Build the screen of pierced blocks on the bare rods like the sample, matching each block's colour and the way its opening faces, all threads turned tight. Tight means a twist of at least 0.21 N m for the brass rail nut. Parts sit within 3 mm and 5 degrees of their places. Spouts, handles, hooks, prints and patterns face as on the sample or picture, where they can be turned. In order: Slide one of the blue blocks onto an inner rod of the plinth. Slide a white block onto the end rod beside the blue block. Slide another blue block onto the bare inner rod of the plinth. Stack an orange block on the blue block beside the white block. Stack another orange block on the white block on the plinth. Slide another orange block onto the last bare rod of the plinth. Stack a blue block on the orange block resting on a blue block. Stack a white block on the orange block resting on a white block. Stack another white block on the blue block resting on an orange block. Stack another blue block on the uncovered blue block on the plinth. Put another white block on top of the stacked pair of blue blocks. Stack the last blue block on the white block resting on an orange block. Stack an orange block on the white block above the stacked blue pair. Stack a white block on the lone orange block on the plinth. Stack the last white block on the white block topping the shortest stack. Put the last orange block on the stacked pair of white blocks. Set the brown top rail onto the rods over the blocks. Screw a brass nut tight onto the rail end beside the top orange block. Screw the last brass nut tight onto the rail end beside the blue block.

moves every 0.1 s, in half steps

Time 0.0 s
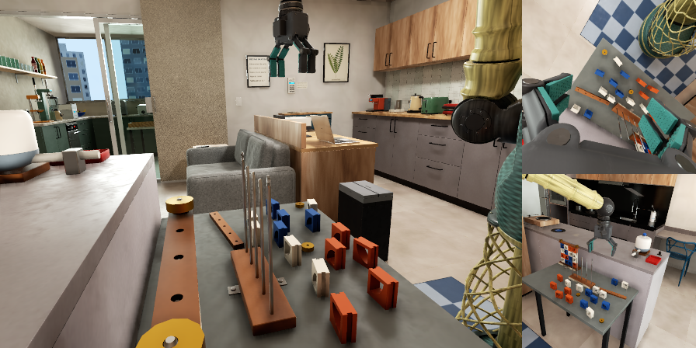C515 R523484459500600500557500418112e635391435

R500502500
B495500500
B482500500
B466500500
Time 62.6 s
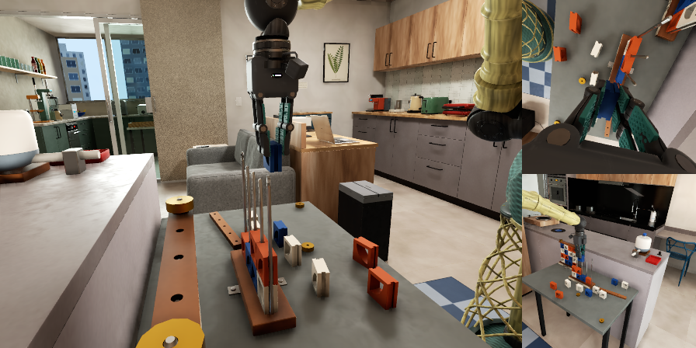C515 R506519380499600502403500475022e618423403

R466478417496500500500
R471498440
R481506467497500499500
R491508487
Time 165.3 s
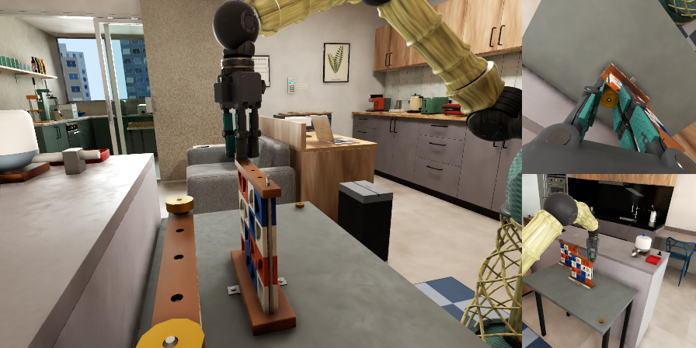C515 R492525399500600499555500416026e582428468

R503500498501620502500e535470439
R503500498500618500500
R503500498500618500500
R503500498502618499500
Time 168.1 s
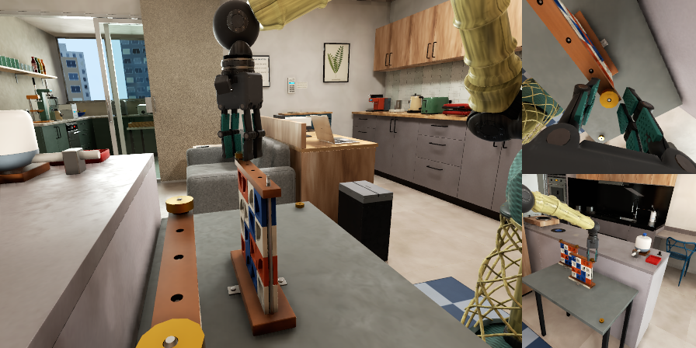C515 R492525398500600500413500549043e602425417

R502500499497380499500
R500500500500382500500
R500502500500382500500e476486580
R502502499500380500500
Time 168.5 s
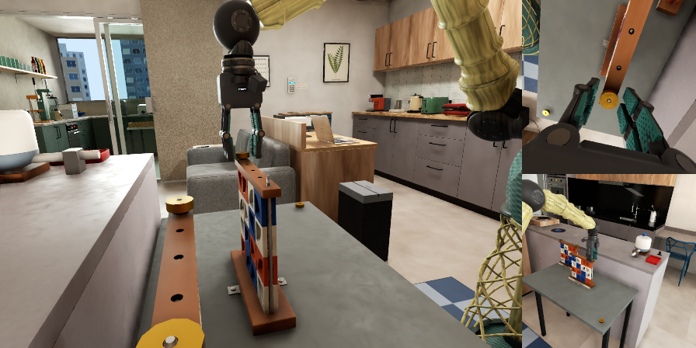C515 R492525398500600500407500463043e597422433

R501500502500380500500
R502502499500382500500
R502502499499382498500e470508582
R500502500499382498500
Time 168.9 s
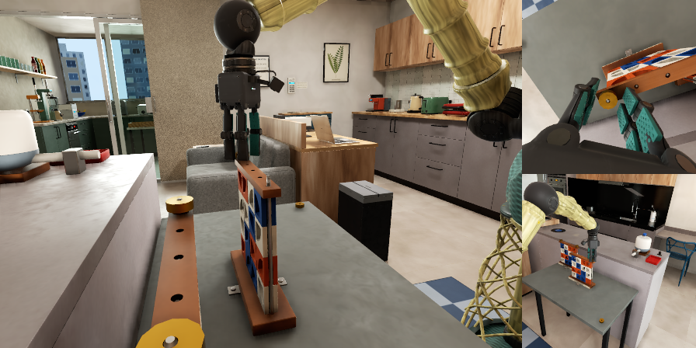C515 R492525398500600500470500405043e591422450

R499502503500382500500
R500502500500382500500
R502500499500382500500e467524571
R500500500500382500500
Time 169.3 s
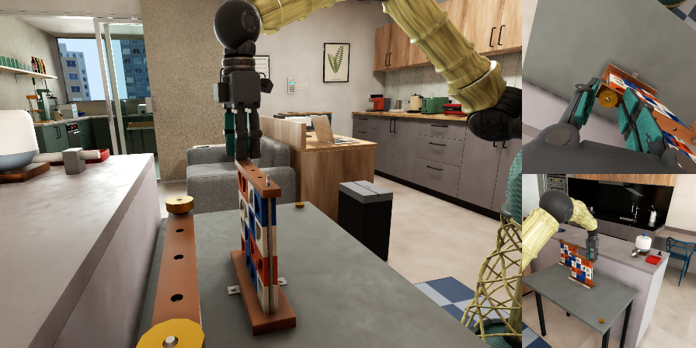C515 R492524398499600500555501416043e584427465

R501502502499382498500
R502504499499380498500
R502502499500380500500
R500502500500382500500e472536549
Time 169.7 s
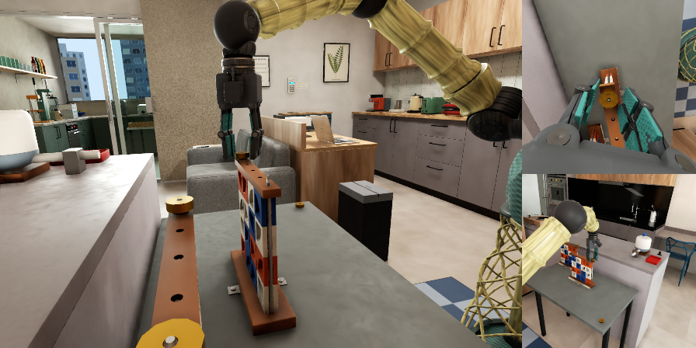C515 R492524399500600500600500490043e577434476

R499502498500386500500
R499504498500388500500
R501502497500386500500
R503500498499386498500e480538535
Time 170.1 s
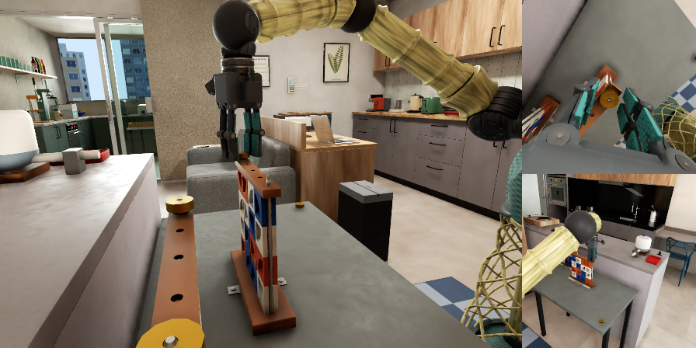C515 R492524398500600500573500569043e572442484

R502502499499390498500
R500504500500392500500
R502502499500392500500e484530523
R503500498500392500500
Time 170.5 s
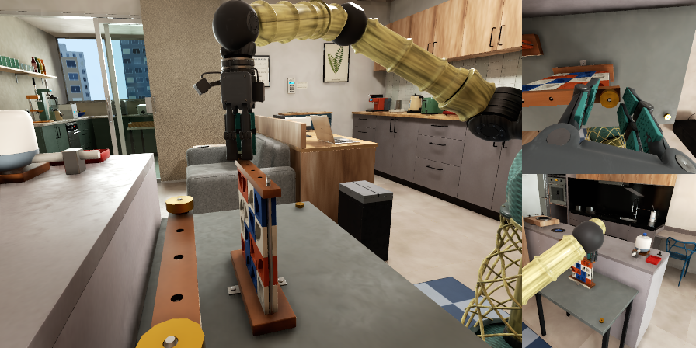C515 R492525398500600500500500600043e567449490

R502500499500392500500
R502502499500394500500
R502502499500420500500e490522514
R502502499500462500500
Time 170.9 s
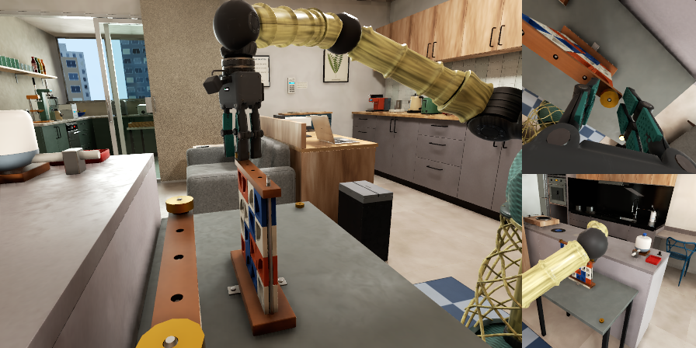C515 R492525398500600500439500579043e565455493

hold
hold
hold
hold
R500502500500500500477
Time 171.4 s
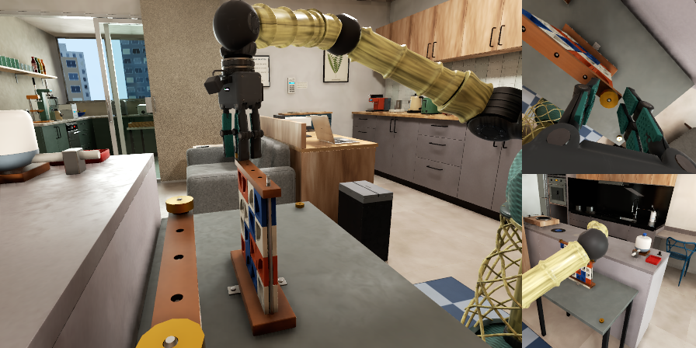C515 R492525398500600500438500579043e564456493

hold
R502500499
hold
R501500497500512500500
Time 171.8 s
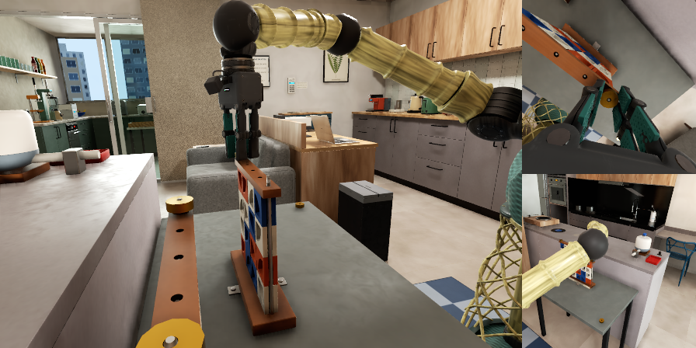C515 R492525399500600500439500579026e564456493

R501500497500550500492
R501500497500588500500
R502500499500604500500e515470486
R502500499500608500500
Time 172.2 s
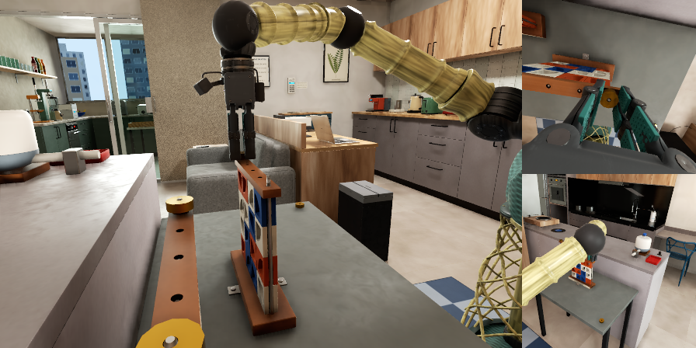C515 R492525399500600500498500600026e566451491

R502500499500610500500
R502500499501610502500e519466478
R502500499501610502500
R502500499500610500500
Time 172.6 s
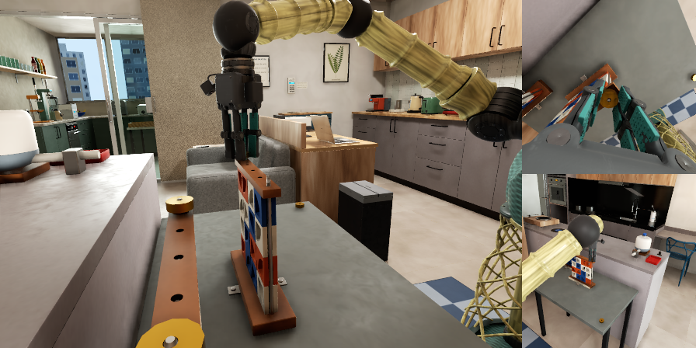C515 R492525399500600500572500570026e570445487

R502500499500612500500
R502500499503614501500e524460468
R502500499503614501500
R502500499500614500500
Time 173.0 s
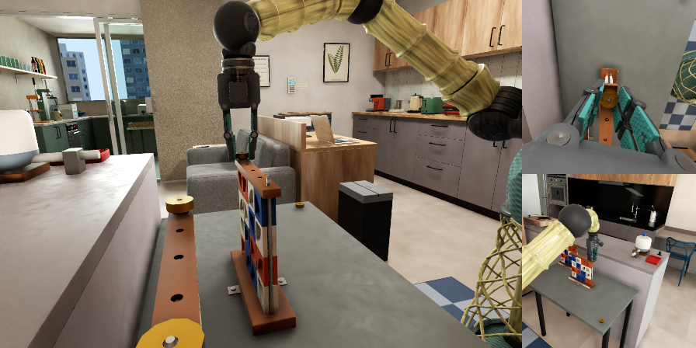C515 R492525399500600500600500503026e575437480

R502500499500614500500
R502500499500616500500
R502500499502618499500e533464448
R503500498502618499500
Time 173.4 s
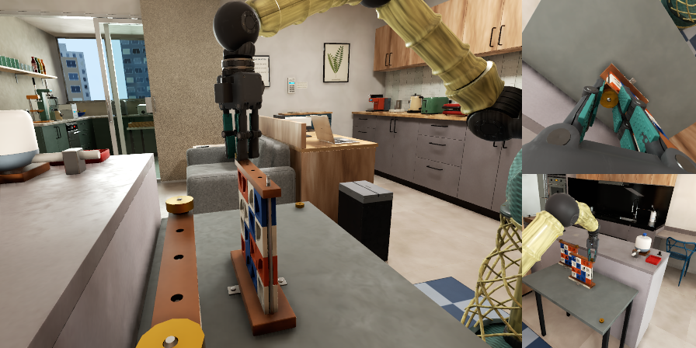C515 R492525399500600499559499419026e581429469

R503500498502618499500
R503500498503620501500e537472436
R503500498503620501500
R503500498502618499500
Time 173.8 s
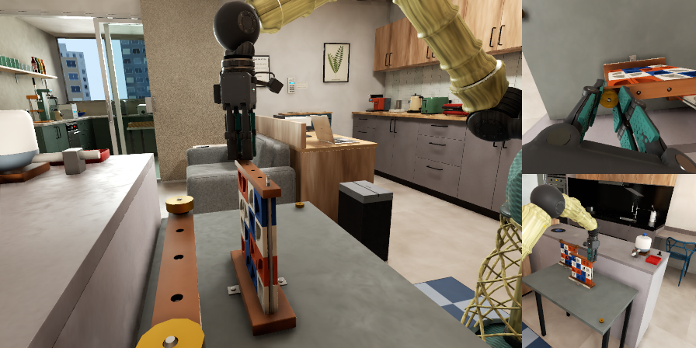C515 R492525398500600499485499401026e588424456

R503500498502618499500
R503500498502620499500
R503500498502620499500e535492425
R503500498503618501500
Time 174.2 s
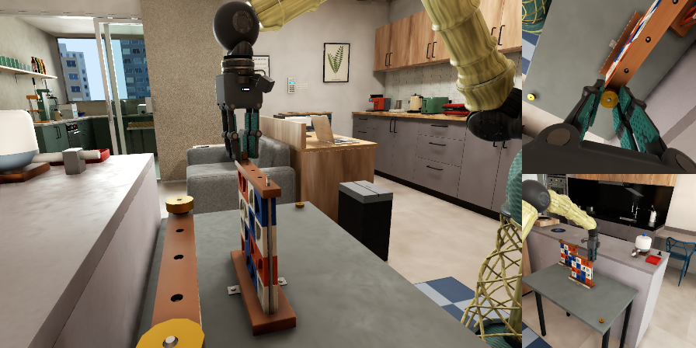C515 R492525398500600499409500459026e595421440

R503500498503618501500
R503500498502618499500
R502502499502618499500e525512429
R502502499502620499500
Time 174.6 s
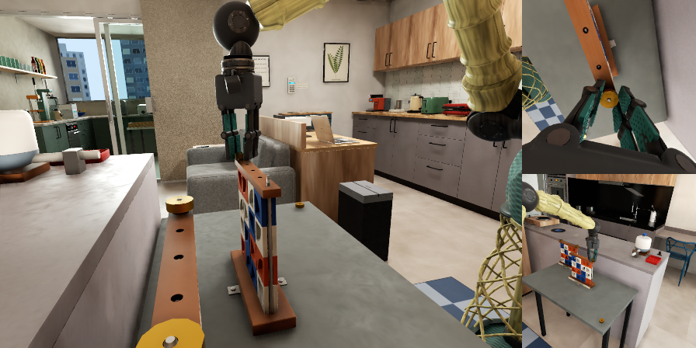C515 R492525398500600500411500545026e601423423

R502502499502620499500
R502502499502618499500
R502502499503604501500
R502502499503560501500
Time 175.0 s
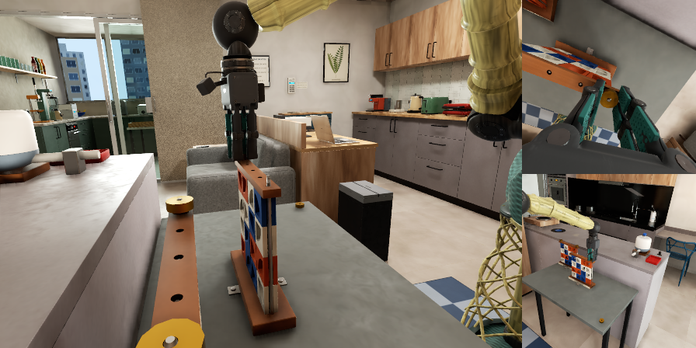C515 R492525398500600500470500595026e605429409

hold
R502502499500502500500
hold
R502502499500498500516
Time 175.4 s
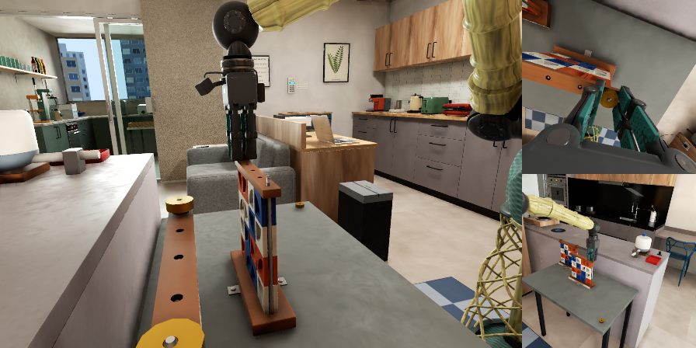C515 R492525398500600500473500596026e605430407

hold
hold
R500502500500500500500
R500502500500486500500
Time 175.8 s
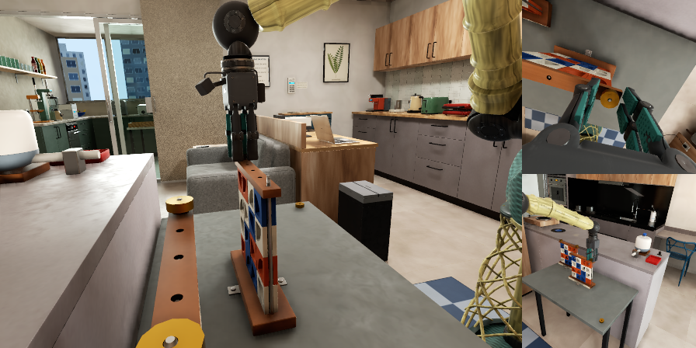C515 R492525398500600500471500596042e605430407

R500502500500444500500
R501500502500404500500e487470561
R502500503500388500500
R503500501498386501500
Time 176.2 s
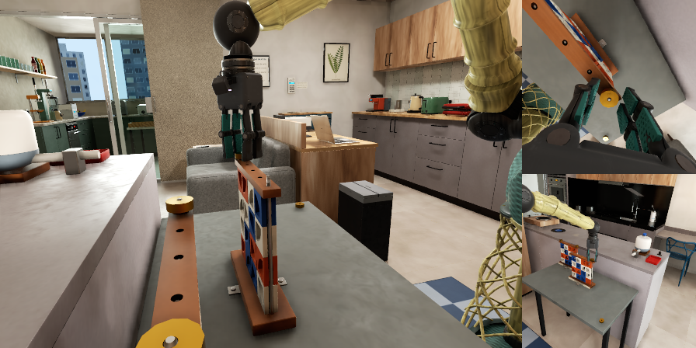C515 R492525398500600500417500555042e602425417

R501502497500388500500
R502500499500388500500
R500502500499386498500
R501502502499386498500e472490582
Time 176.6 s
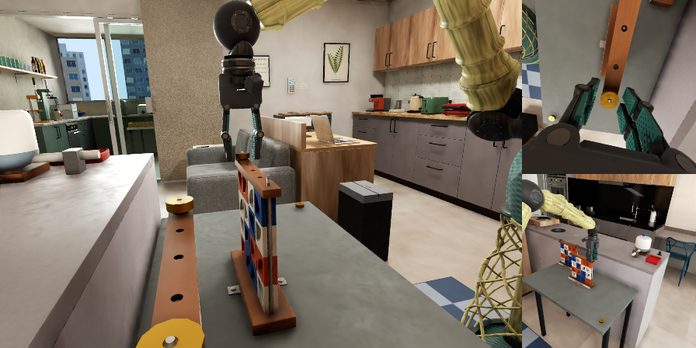C515 R492525398500600500403500474042e598422431

R502500499500388500500
R502500499500388500500
R502502499500386500500
R500502500499386498500e470510579
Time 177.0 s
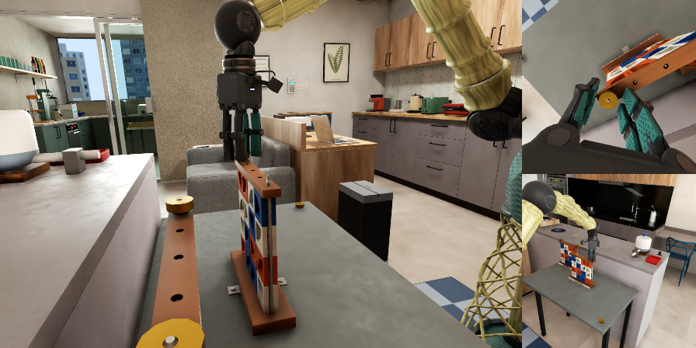C515 R492525398499600500446500416042e592422447

R501502502499388498500
R499502503500388500500
R500502500500388500500
R502500499500388500500e470524567
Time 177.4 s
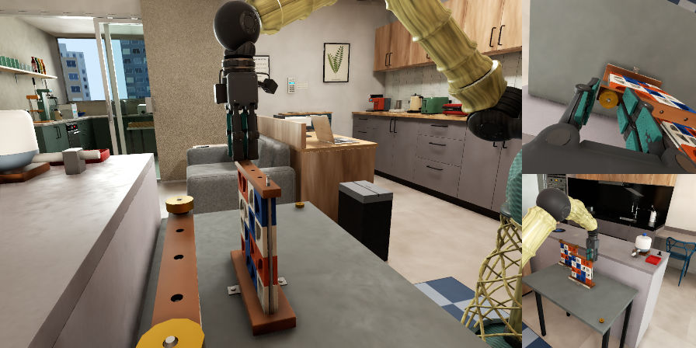C515 R492525398500600500537501407042e585426462

R500502500500388500500
R500502500499386498500
R501502497499386498500
R502502499500388500500
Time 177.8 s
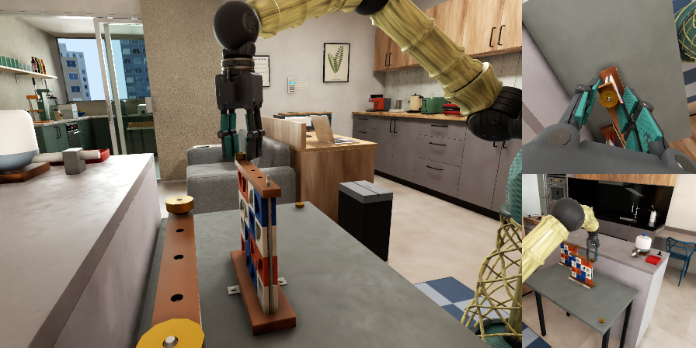C515 R492525398500600500594500467042e578432474

R500502500500388500500e474534548
R502502499500386500500
R500504500500386500500
R502502499500388500500
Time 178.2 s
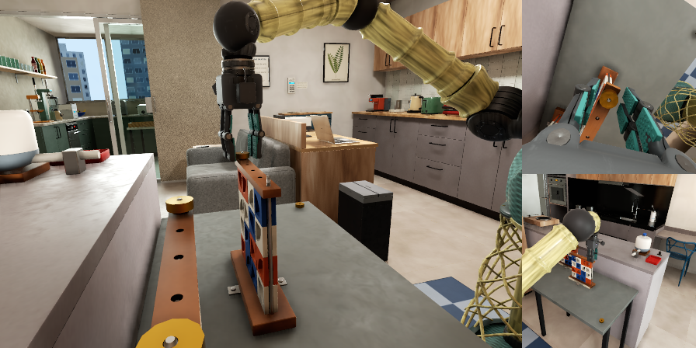C515 R492525399500600500588500548042e573440483

R501500497499388498500e479538533
R501502497499388498500
R500504500500390500500
R502502499500392500500
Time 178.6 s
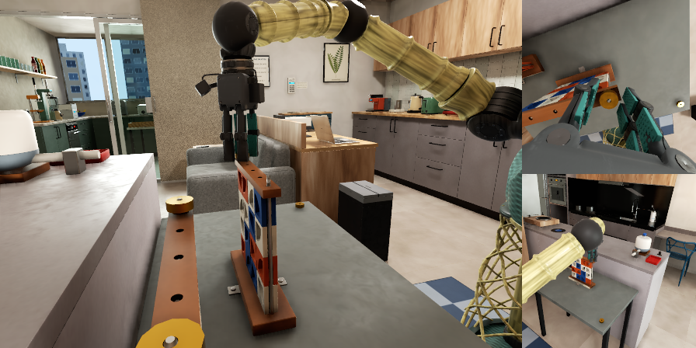C515 R491525399500600500523500597042e568448489

R503498498500392500500e484532520
R501500497500400500500
R500504500500436500500
hold
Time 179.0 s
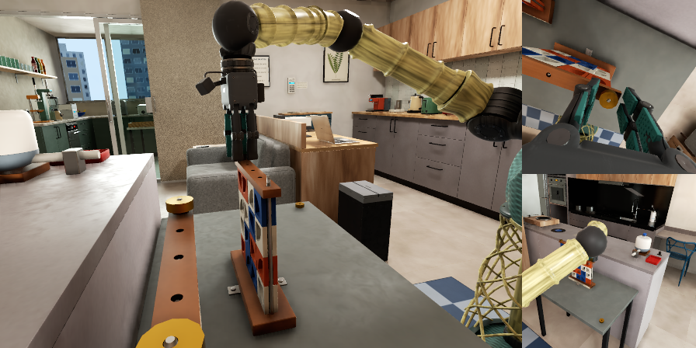C515 R491525399500600500466500594042e565453492

hold
hold
R500502500500500500477
hold
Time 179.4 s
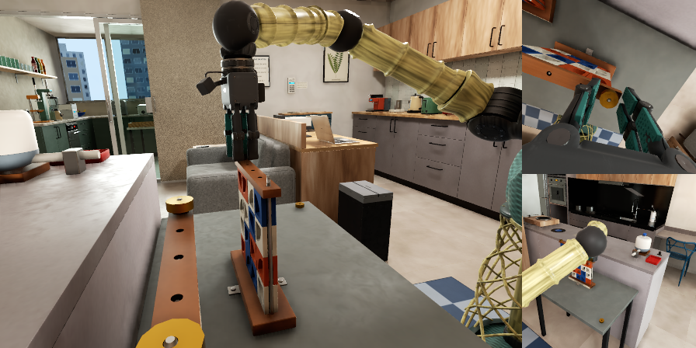C515 R491525399500600500466500594034e565453492

hold
hold
R501502497500508500500
R501502497500544500492
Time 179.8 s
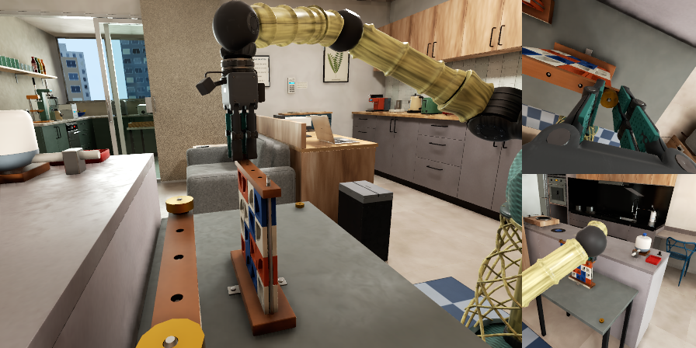C515 R492525399500600500471500596026e566453492

R502502499500584500500e511476488
R502502499500604500500
R502502499500608500500
R502502499500608500500e519466478
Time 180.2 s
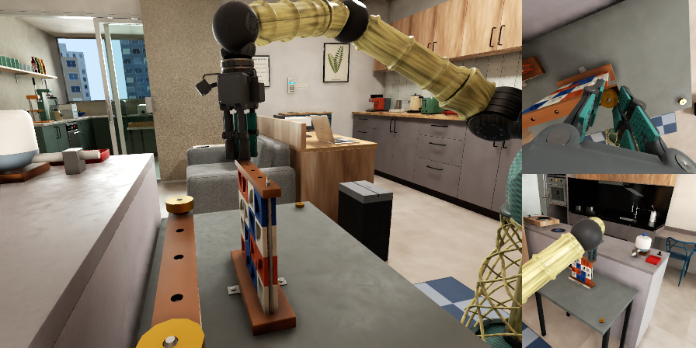C515 R492525399500600500545500589025e568447489

R502502499501610502500
R502502499501612502500
R502502499500614500500e524462470
R502502499500612500500
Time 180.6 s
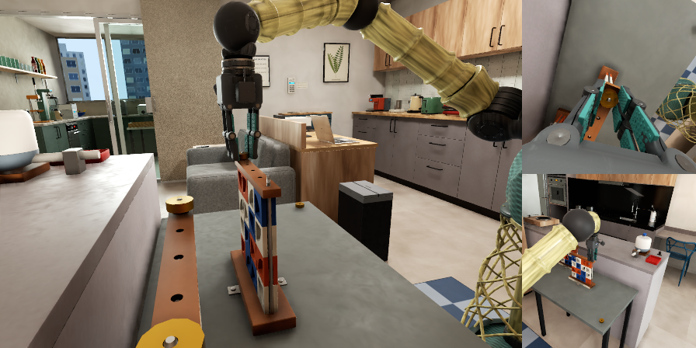C515 R492525399500600499597500526025e573440483

R502502499502612499500
R502502499502614499500e526462459
R502502499502616499500
R502502499500616500500
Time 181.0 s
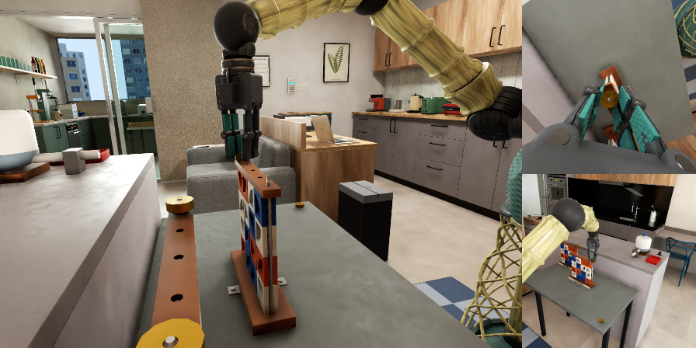C515 R492525399500600499583500444025e578432474

R502502499501618502500e535464447
R503500498503618501500
R503500498502618499500
R503500498502618499500
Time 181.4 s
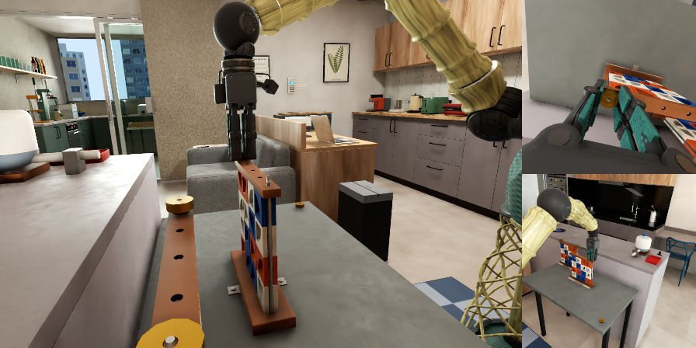C515 R492525398500600499510499400025e585426462

R503500498502618499500e535476432
R503500498502618499500
R503500498502618499500
R503500498502618499500
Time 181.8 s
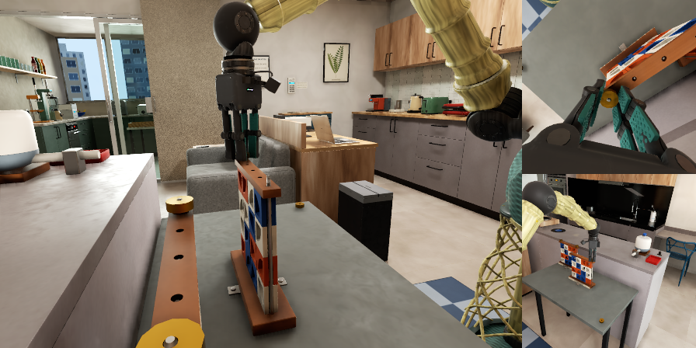C515 R492525398500600499429499429025e592422447

R503500498503618501500e533494426
R503500498503612501500
R503502498502600499500
R503502498502584499500
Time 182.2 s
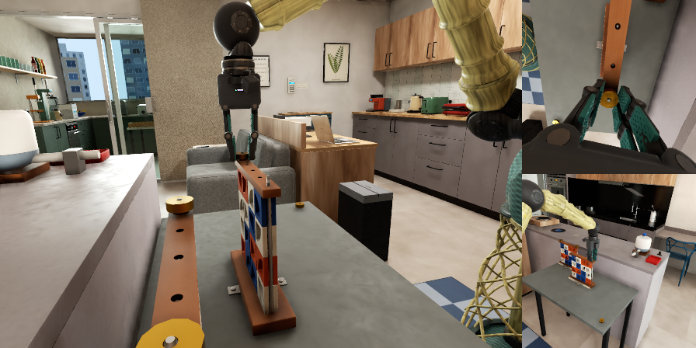C515 R492525398500600500400500500026e598422432

R503502498502564499500
R502502499500546500500
R502502499500524500500
hold
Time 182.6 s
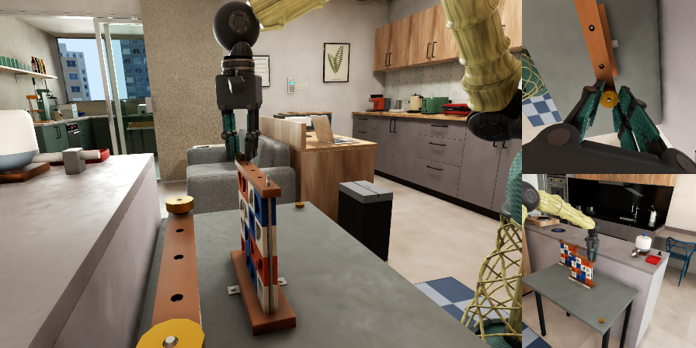C515 R492525398500600500404500527026e600423425

hold
R503502498500502500516
hold
hold
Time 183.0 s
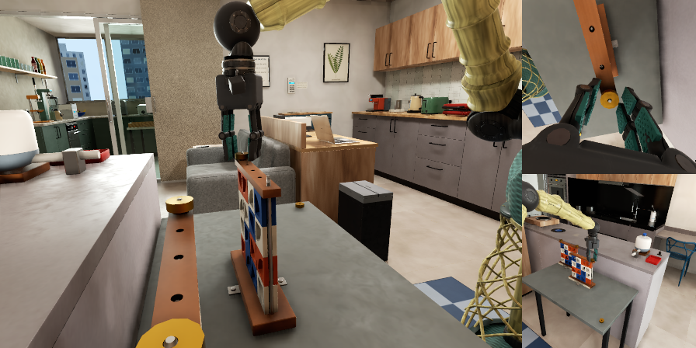C515 R492525398500600500404500527042e600423425

hold
R500496500
R500486500
R502478506500494500500
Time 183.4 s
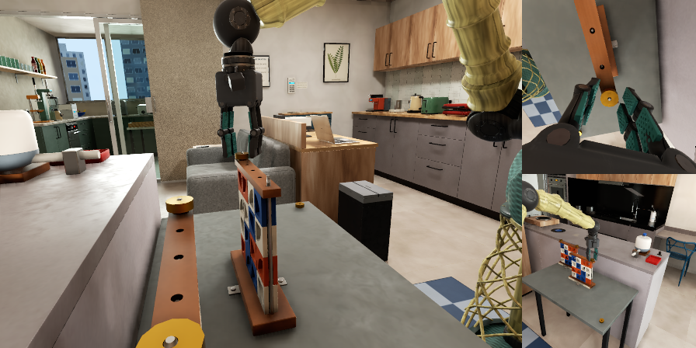C515 R492523398500600500404500527042e601423425

R506482517500482500500
R511486536500468500500
R516488558499448498500
R522488574497430499500e504460602
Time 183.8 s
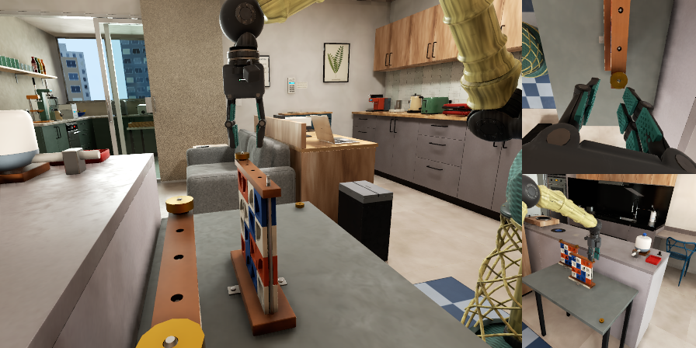C515 R495520408500600500400500497042e602418434

R524490582497424499500e506462615
R528498580499422498500e506470615
R530514576500422500500e504480612
R533530574500422500500
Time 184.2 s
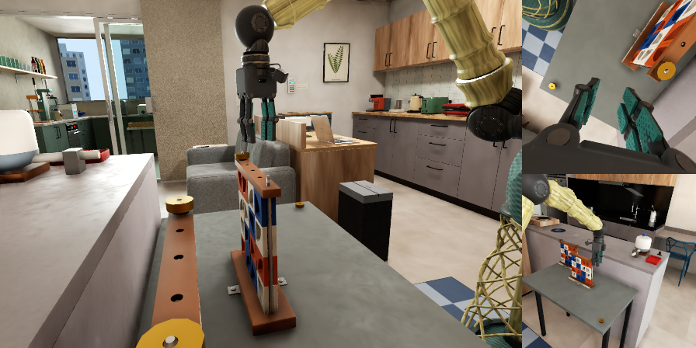C515 R501521425500600499418499442042e602412459

R538546573500422500500
R540560569502422499503
R542572565502424499500
R543578563500426500500e488516599
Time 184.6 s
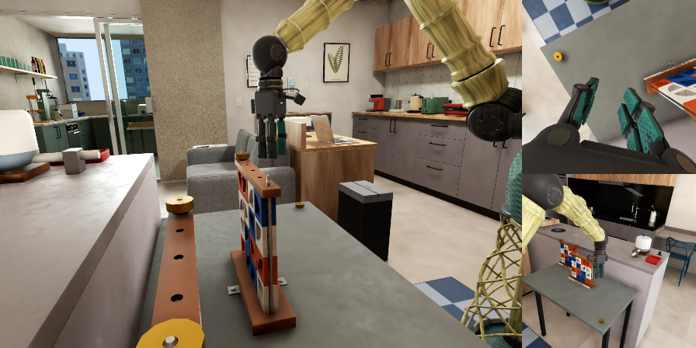C515 R509534440501600500463500407045e601412480

R543582563500426500500e489522600
R542582565501426502500e490528595
R542580565501426502500e493530595
R542574565500426500500e495532596
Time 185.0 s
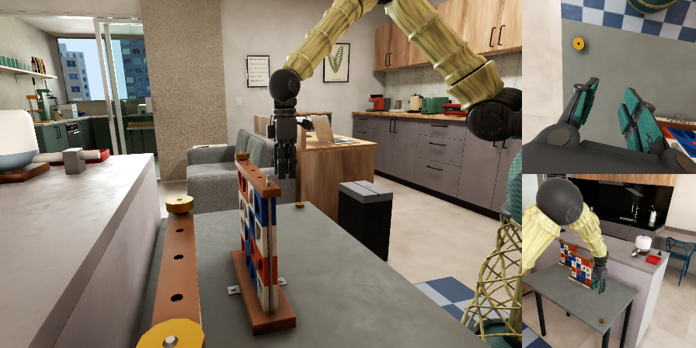C515 R518551454500600500519500402045e598419501

R542570568500426500500e498536597
R540568572500424500500e504540598
R540564572501424502500e509544599
R539562570501426502500
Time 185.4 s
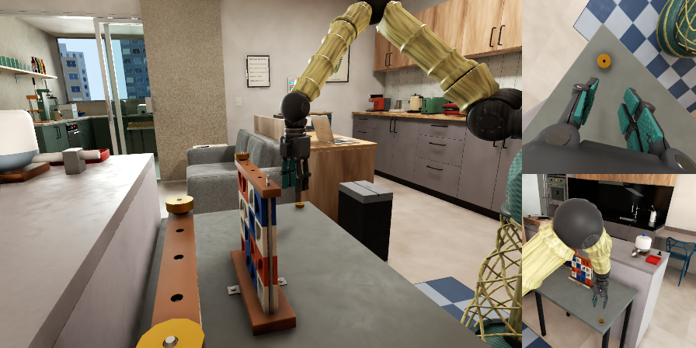C515 R527566469499600500569500427045e598428523

R534562564500432500500e509524554
R525556553502444499500e504500507
R515542533502466499500e498488478
R507526515502484499500e497486473
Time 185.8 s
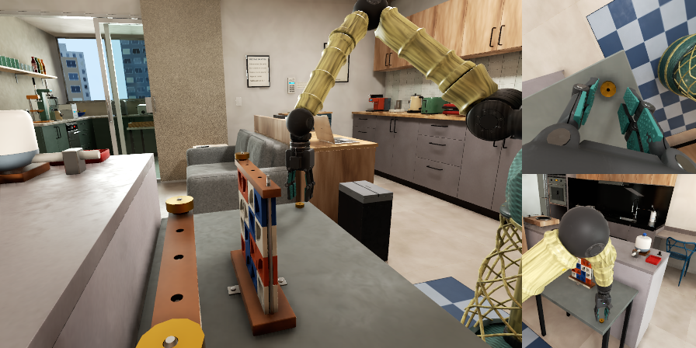C515 R531576479500600500589500455045e597431528

R502510506501494502500e501488483
R499504503
hold
hold
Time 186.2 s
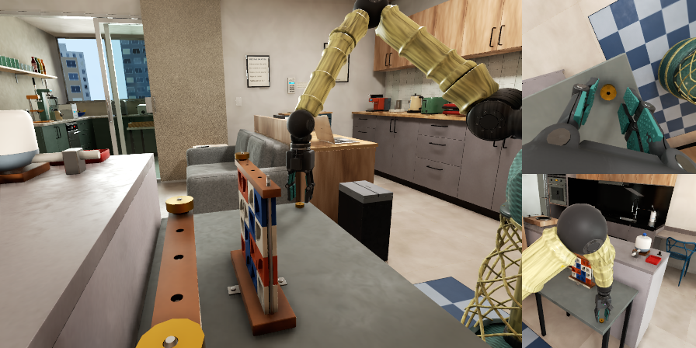C515 R531577480500600500590500457045e597430525

hold
hold
hold
hold
R499514498
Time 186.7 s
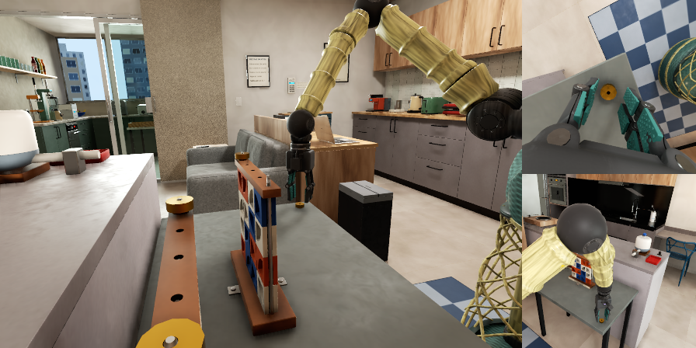C515 R531577480499600500590500456045e597430525

R497528499
R498532501
R500526500500500500474
R502514499
